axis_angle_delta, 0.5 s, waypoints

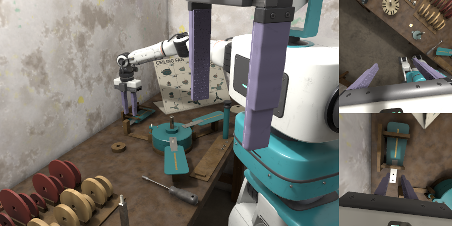R 340 -725 75, 0 1 -100, -68 73 1, 40. L 363 251 492, 0 0 -100, 0 -100 0, 128. Base. Camera 509 522 626, -26 -87 -41, -95 30 -3

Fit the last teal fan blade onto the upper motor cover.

right position: 0.6 -0.7 -2.1; rotation: -0.45 -0.39 0.80 1.2
left position: -0.1 0.0 0.0
base: 0.0 0.0 0.0
